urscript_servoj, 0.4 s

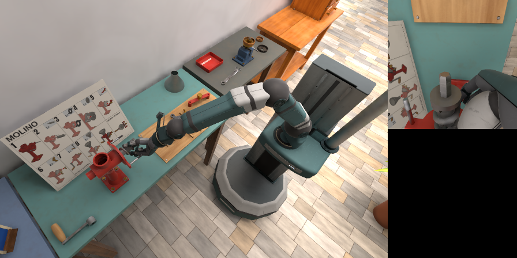R joints 32 37 82 14 -169, 686 -422 162, 77 -63 -10, 1 17 -98, 21, tips 14 22 124, 15 72 125, 6 45 63. Torso joints 472. Base. Camera 835 3 944, -44 -34 -83, -70 71 9
servoj([0.5647, 0.6386, 1.4344, 0.2390, -2.9507])
rq_move(199)
set_thumb([0.014, 0.022, 0.124])
set_index([0.015, 0.072, 0.125])
set_middle([0.006, 0.045, 0.063])
set_torso([0.472])
set_base([0.000, 0.000, 0.0000])

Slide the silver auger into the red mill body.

servoj([0.5553, 0.6728, 1.3705, 0.2764, -2.9578])
rq_move(200)
set_thumb([0.013, 0.020, 0.124])
set_index([0.015, 0.075, 0.125])
set_base([0.000, 0.000, -0.0001])
